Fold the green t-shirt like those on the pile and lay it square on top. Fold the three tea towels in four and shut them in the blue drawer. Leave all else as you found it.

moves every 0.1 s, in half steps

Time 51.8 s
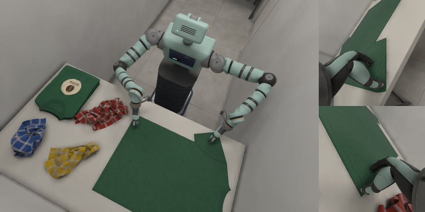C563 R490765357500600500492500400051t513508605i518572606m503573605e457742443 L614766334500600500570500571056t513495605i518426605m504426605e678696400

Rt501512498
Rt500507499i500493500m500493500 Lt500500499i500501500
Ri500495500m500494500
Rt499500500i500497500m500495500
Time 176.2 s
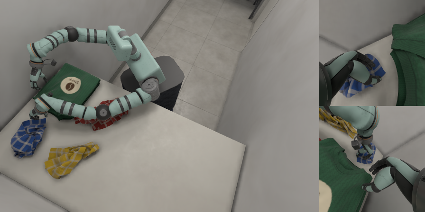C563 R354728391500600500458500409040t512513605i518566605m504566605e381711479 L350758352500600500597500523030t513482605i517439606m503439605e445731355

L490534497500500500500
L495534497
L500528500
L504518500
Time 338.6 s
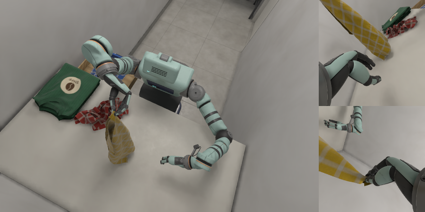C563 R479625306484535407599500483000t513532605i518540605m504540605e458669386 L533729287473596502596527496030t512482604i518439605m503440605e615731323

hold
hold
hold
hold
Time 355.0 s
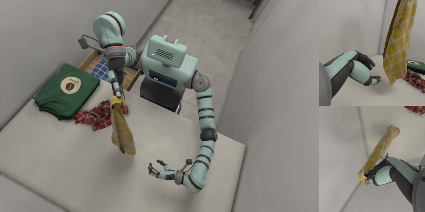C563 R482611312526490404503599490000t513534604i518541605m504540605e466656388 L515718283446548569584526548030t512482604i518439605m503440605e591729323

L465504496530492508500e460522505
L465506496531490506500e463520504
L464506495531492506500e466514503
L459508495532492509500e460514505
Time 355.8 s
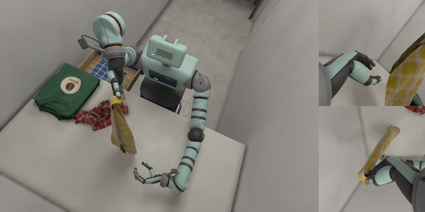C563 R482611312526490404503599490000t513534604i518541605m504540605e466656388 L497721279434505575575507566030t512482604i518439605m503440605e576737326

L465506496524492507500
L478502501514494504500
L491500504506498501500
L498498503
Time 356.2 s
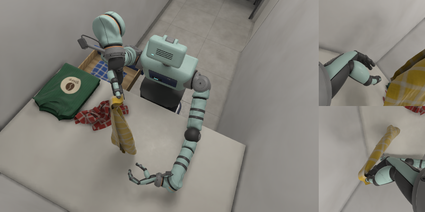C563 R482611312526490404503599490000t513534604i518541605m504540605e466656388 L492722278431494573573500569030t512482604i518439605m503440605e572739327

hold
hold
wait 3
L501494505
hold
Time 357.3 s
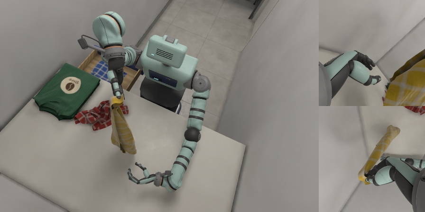C563 R482611312526490404503599490000t513534604i518541605m504540605e466656388 L491722279431494573573500569026t512480604i518441605m503441605e572739327

L477484528
L472480532t501492498i500504499m500502499
L471480534t500500501i500500501m500500501
L471482534t501494499i500503500m500502500
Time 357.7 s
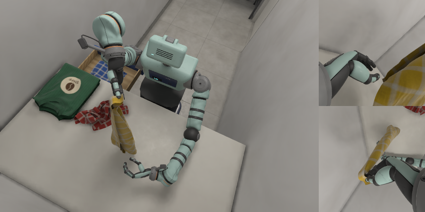C563 R482611312526490404503599490000t513534604i518541605m504540605e466656388 L485718285431494573573500569019t513476604i518444605m503444605e572742328

L478484526t501486496i499509498m500506499
L486488517t500502500i500499500m500499500
L492492509i500497501
hold
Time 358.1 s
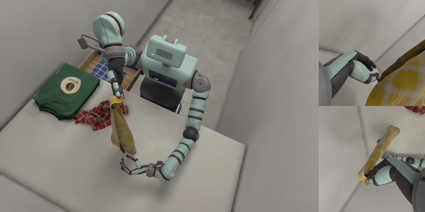C563 R482611312526490404503599490000t513534604i518541605m504540605e466656388 L482717288431494573573500569018t513475604i518445605m503444605e571743329

Lm500499500
Li500499500
L501496505
L498496511
L496494519
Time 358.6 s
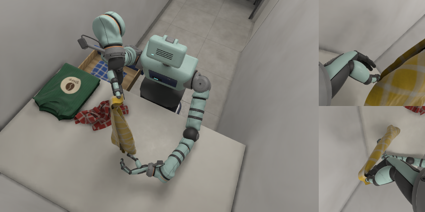C563 R482611312526490404503599490000t513534604i518541605m504540605e466656388 L481717289431494573573501569021t513477604i518443605m503443605e571743329

L490494525
L487494527
L482494527
Ri496475484 L481494526
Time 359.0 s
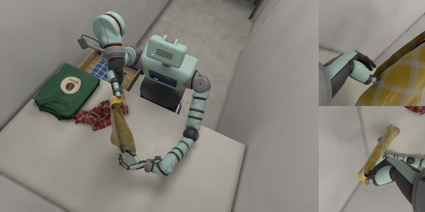C563 R482611312526490404503599490000t513534604i518541605m504540605e466656388 L479716294431494573573500569021t513477604i518443605m503443605e571746330

L485494519
L490496513
hold
hold
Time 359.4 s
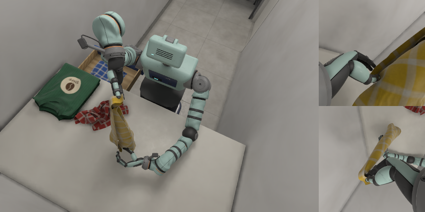C563 R482611312526490404503599490000t513534604i518541605m504540605e466656388 L476716296431494573573500569021t513477604i518443605m503443605e571746331

hold
hold
hold
L499498502
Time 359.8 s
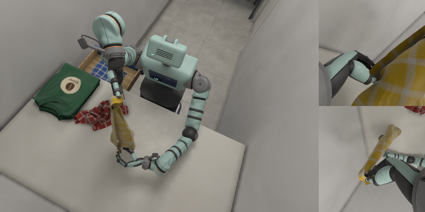C563 R482611312526490404503599490000t513534604i518541605m504540605e466656388 L476716296431494573573500569021t513477604i518443605m503443605e571746331

hold
L501496503
hold
hold
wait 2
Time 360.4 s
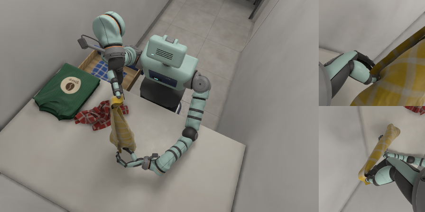C563 R482611312526490404503599490000t513534604i518541605m504540605e466656388 L476716296431494573573500569021t513477604i518443605m503443605e570746331

hold
hold
hold
hold
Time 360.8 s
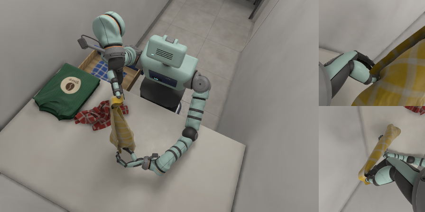C563 R482611312526490404503599490000t513534604i518541605m504540605e466656388 L476716296431494573573500569021t513477604i518443605m503443605e570746331

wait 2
Lt500498500i500503500m500502500
L499496502t500496500i500505500m500505500
L497496501i500505500
Lt500497500i500506500m500505500
L499496502t500497500i500506500m500505500
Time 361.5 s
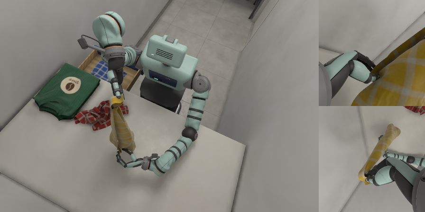C563 R482611312526490404503599490000t513534604i518541605m504540605e466656388 L476716296432494573573500569012t513474604i518449606m503448605e570746331

L497496501i500506500m500505500
Lt500497501i500506500m500505500
Lt500497500i500506499m500505500
Lt500496500i500506499m500505500
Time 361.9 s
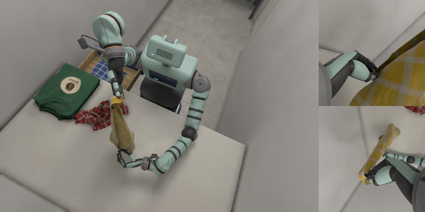C563 R482611312526490404503599490000t513534604i518541605m504540605e466656388 L475716295432494573573500569003t513471605i518456606m503454605e569745331

Lt500495500i500506499m500505500
Lt500495500m500505500
Lt500494500m500505500
Lt500490497i499506498m501504498
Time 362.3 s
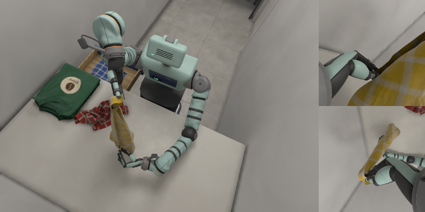C563 R482611312526490404503599490000t513534604i518541605m504540605e466656388 L475716295431494573573500569000t513470606i518458606m503458607e569745331

Lt502475490i498516493m501509495
Lt505463479i496525486m502514491
Lt506460476i496527484m502515491
hold
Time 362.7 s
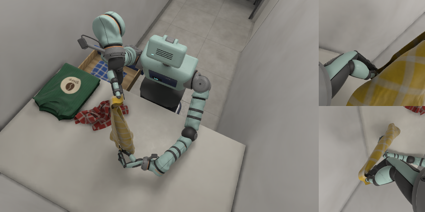C563 R482611312526490404503599490000t513534604i518541605m504540605e466656388 L475716295432494573573500569000t513468605i518460605m503461605e569745331

Lm502512492
hold
hold
hold
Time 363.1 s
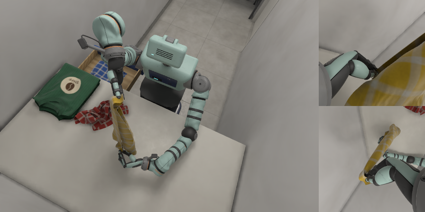C563 R482611312526490404503599490000t513534604i518541605m504540605e466656388 L475716295431494573573500569000t512466605i518460605m503463604e569745331

hold
hold
hold
hold
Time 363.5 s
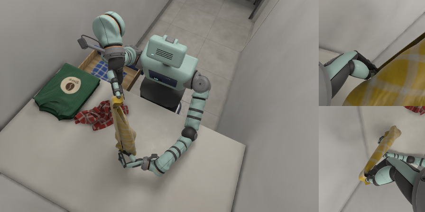C563 R482611312526490404503599490000t513534604i518541605m504540605e466656388 L475716295431494573573501569000t512466605i518460605m504463604e569745331

hold
hold
hold
hold
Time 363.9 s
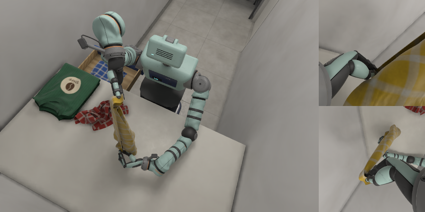C563 R482611312526490404503599490000t513534604i518541605m504540605e466656388 L475716295431494573573501569000t512466605i518460605m504463604e569745331

hold
hold
hold
hold
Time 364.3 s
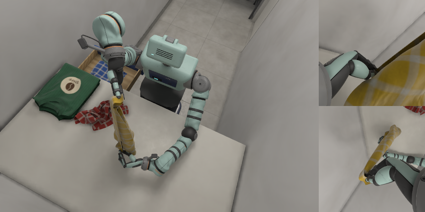C563 R482611312526490404503599490000t513534604i518541605m504540605e466656388 L475716295431494573573501569000t512466605i518460605m504463604e569745331

hold
hold
hold
hold
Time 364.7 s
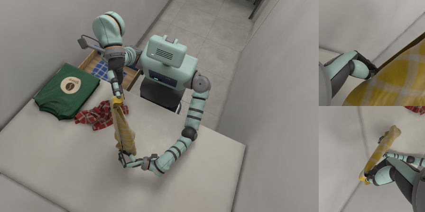C563 R482611312526490404503599490000t513534604i518541605m504540605e466656388 L475716295431494573573501569000t512466605i518460605m504463604e569745331

hold
hold
hold
hold
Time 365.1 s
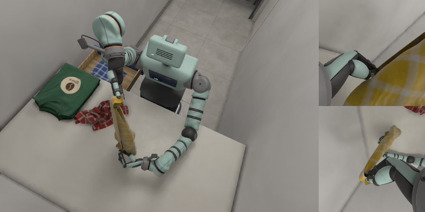C563 R482611312526490404503599490000t513534604i518541605m504540605e466656388 L475716295431494573573501569000t513466605i518460605m504463604e569745331

hold
hold
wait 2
R500498504499506495500 L507496500497498498500
R498498503500514488500 L515494497492496498500
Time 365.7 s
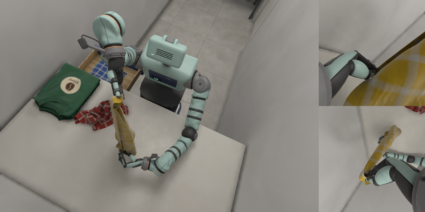C563 R482611312524489404505599490000t513534604i518541605m504540605e466657387 L476716295431495572572501569000t513466605i518460605m504463604e570745330

R496500502501520482500 L522492494490496497500
R495498504501522478500 L526490492486494496500
R494498503501524475500 L528488491484494495500
R494500503500524477500 L529488489487494495500
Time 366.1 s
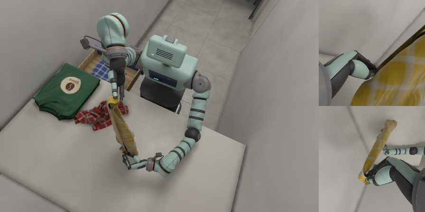C563 R480611312506487401519597489000t513534604i518541605m504540605e465658386 L481715293428504569569506572000t512466605i518460605m504463604e575745329

R494500503500524477500 L529490489487494495500
R492500502501524475500 L529490489484494495500
R492500502501524475500 L532486488484494495500
R489500503499522474500 L533486487487494495500
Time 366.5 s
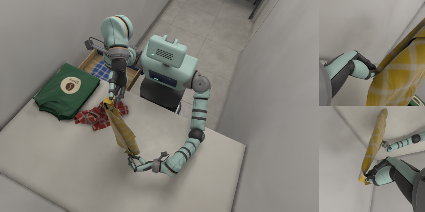C563 R477612311485488402534592484000t513534604i518541605m504540605e466658386 L487713289425514565566511574000t512466605i518461605m504463604e580743328

R489502503499522474500 L534486485487494495500
R489504503498524476500 L535486483485492494500
R491504504496522475500 L537486484485492494500
R489504503497522473500 L539484485485494494500
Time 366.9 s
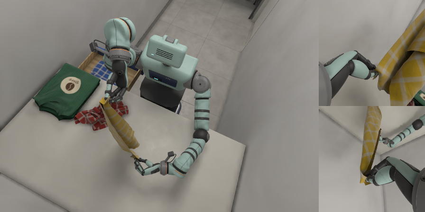C563 R474613311467491406548584475000t513534604i518541605m504540605e465660385 L495711285422524558563517576000t512466605i518461605m504463604e586740327

R490504501497522473500 L539484485485494494500
R492504502496522475500 L538482487486492492500
R492506502494522474500 L538482487486492492500
R491506504494520474500 L538482487485492494500
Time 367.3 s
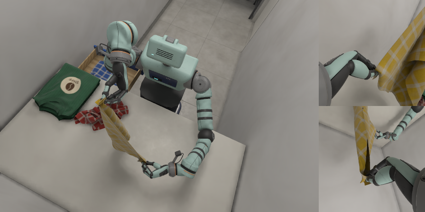C563 R472615311450497414559572463000t513534604i518541605m504539605e465661384 L504708281421534551559522578000t512466604i518461605m504463604e592737326

R491506504494520474500 L538484487485492494500
R492506502493520473500 L539482488486492492500
R494508503493520473500 L539480488486492492500
R494508503493520473500 L537480489486492492500
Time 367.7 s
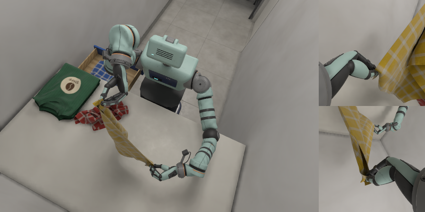C563 R470617311437504422566557450000t513534604i518541605m504539605e465663383 L513706277420543542556527579000t512466604i518461605m504463604e598734326

R492508502493520473500 L537480489486492492500
R492510502493518473500 L538478490486490492500
R494512503491518472500 L537478491484490491500
R494512503490518473500 L537478491484490491500
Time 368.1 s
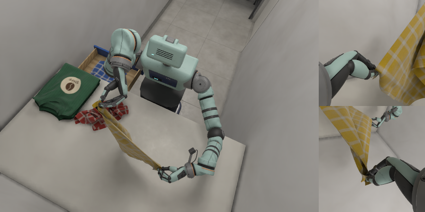C563 R469620311429514431568539437000t513534604i518541605m504539605e464665381 L521702273420552531552532579000t512466604i518461605m504463604e604730326

R494512503490518473500 L537478491486490492500
R494512503490518473500 L536478493486492492500
R495510504491514479500 L527482497490494494500
R497506505495508485500 L516486500493496496500
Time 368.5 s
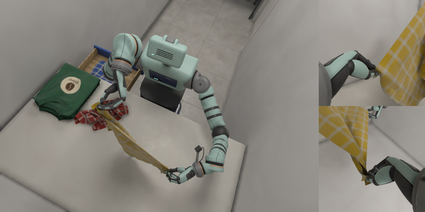C563 R468623311424523440565521427000t513534604i518542605m504539605e463668379 L529699271422559521549537579000t512466604i518461604m504463604e609727327

L506492501
L501494503498498499500
R498498503
hold
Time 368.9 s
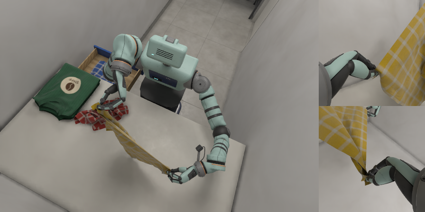C563 R467624311424525440564519426000t513534604i518542605m504539605e463669379 L530698270422560518548538579000t512466604i518461604m504463604e610727327

hold
hold
hold
hold
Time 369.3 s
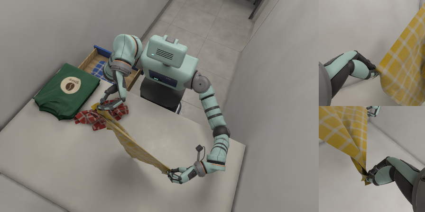C563 R467624311424525440564519426000t513534604i518542605m504539605e463669379 L530698270422560518548538579000t512466604i518461604m504463604e610727327

L498496503
hold
hold
hold
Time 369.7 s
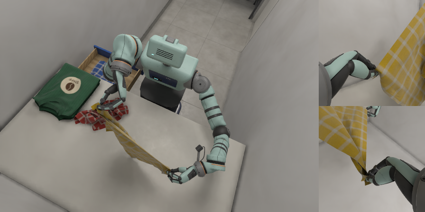C563 R467624311424525440564519426000t513534604i518542605m504539605e463669379 L530698270422560518548538579000t512466604i518461604m504463604e610727327

hold
hold
hold
R497498505499502497500
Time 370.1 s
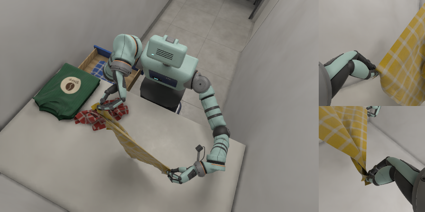C563 R467624311424525440564519426000t513534604i518542605m504539605e463669379 L530698270422560518548538579000t512466604i518461604m504463604e610727327

R497502505496504491500 L509492501495498497500
R497508505493508484500 L520486498491494495500
R497516505490512478500 L530480496488492493500
R498520503487514474500 L535476495486490492500
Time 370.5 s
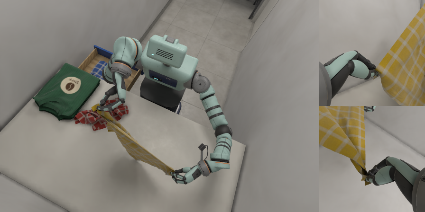C563 R467627311423532444560506421000t513534604i518542605m504539605e462672377 L535695269424564510546542578000t512466604i518461604m504463604e612725328

R498522503486514471500 L537474496485488489500
R498524503487516470500 L537474496485488489500
R497526505487514470500 L534474497484488491500
R497526505486514471500 L533474498484488491500
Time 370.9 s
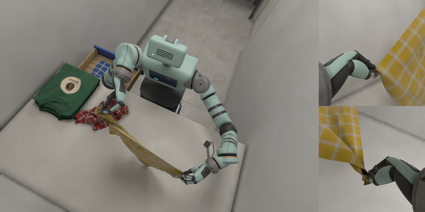C563 R467634311426543448550485415000t514534604i518542605m504539605e460678374 L543691267429570496542547577000t512465604i518461604m504463604e617721329

R498530503486512471500e485536489 L535474499485488489500
R500532504487512470500 L535474499485488489500
R500532504486512469500 L532476500485488489500
R501536503485512470500 L531478502485488489500
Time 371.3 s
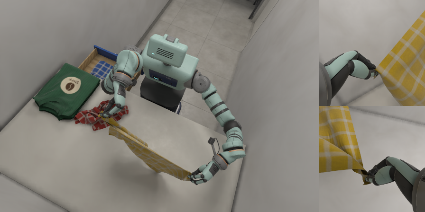C563 R467642311433554450537465414000t514534604i518542605m504539605e459687371 L551686265435574482539553576000t512465604i518461604m503462604e622717332

R500536504485510470500 L529476503485488489500
R501536505486510469500 L529478503484486491500
R501538505486510469500 L528478504484486491500
R501540505486508469500t504536477 L525478505485486489500
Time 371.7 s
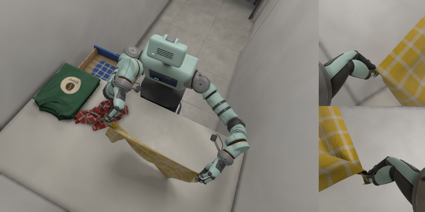C563 R468651311443563447520448417000t514534604i518542606m504539605e459697369 L558682265444576467535559573000t512465604i518461604m503463604e626715334

R500542504485508470500 L525480505485486489500
R502544504485508470500 L522482506485486489500
R502544504486508469500 L522482506485486489500
R501542505487506470500 L521482508485486489500
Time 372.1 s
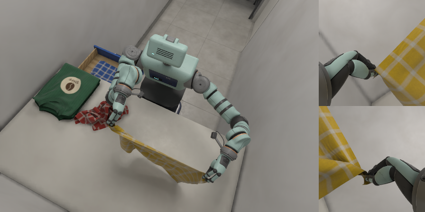C563 R469662311455568442502436423000t514534604i518542606m504539605e460710367 L564679265454575453533564570000t511464604i518461604m503462605e630712337

R501540505487504470500e489550503 L520484509485486489500
R501542505486504469500e478546506 L517486510485486489500
R500542507487506467500e484550507 L516486509485486489500
R500540507487504470500e488548509 L515486511486486492500
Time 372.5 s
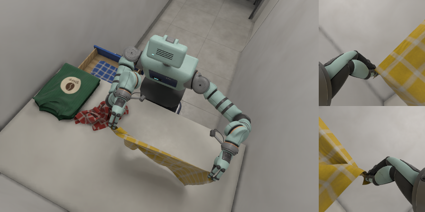C563 R470672312470571436484430430000t514535604i518543606m504539605e458721368 L568676266466572440530569566000t511464604i518461604m503462605e633711339

R503530506490504478500e485536510 L513488510488488493500
R501520505493502484500e484522507 L508492507492492493500
R500508504e490510506 L503494506
R499502502499500497500
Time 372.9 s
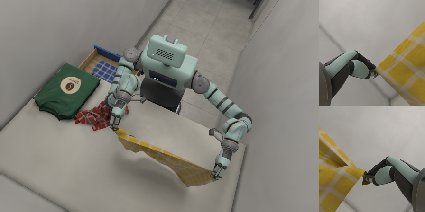C563 R471676312476570433476429434000t514535604i518543606m504539605e456727370 L570675266471570435530571564000t511464604i518461604m503462605e635711340

hold
hold
hold
hold
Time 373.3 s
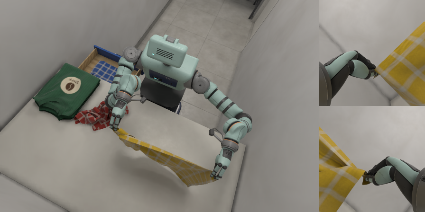C563 R471676312476571433476429434000t514535604i518543606m504539605e456727370 L570675266471571435530571564000t511464604i518461604m503462605e635710341

R498496503
R498494503
hold
hold
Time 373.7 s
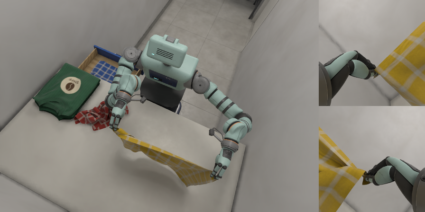C563 R471676312476571433476429434000t514535604i518543606m504539605e456726370 L570675266471571435530571564000t511464604i518461604m503462605e635710341

hold
hold
hold
hold
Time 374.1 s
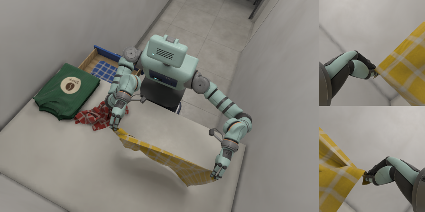C563 R471676311476571433476429434000t514535604i518543606m504539605e456726370 L570675266471571435530571564000t511464604i518461604m503462605e635710341

hold
hold
hold
hold
